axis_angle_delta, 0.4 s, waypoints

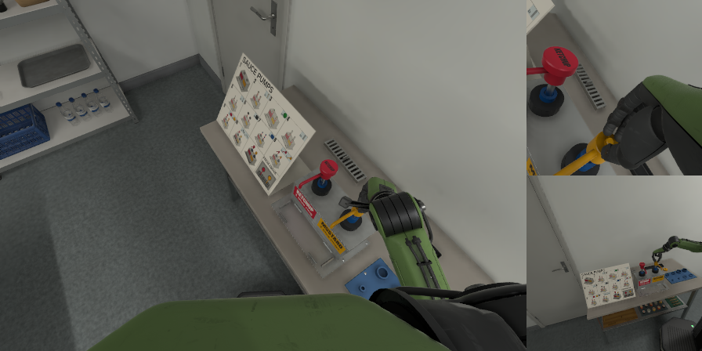R 370 -276 266, 2 1 -100, 87 -49 1, 11, tips 15 33 125, 23 58 125, 6 59 124, -10 40 66. Base. Camera 114 -1 879, 50 -2 -86, -4 -100 0

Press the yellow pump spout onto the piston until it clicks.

position: -0.3 -0.5 -2.3; rotation: 0.33 0.91 -0.23 1.5; gripper: 1.1; thumb: 0.1 0.1 0.0; index: 0.1 0.2 0.0; middle: 0.1 0.1 0.1; ring: 0.0 0.0 0.0
